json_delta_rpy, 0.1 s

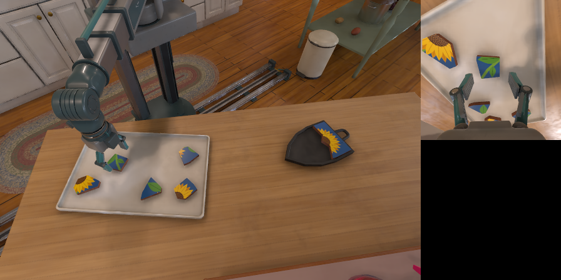R 560 -401 52, 0 1 -100, -48 88 0, 71. Camera 1006 -381 627, -45 35 -82, 62 78 -1

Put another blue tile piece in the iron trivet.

{}
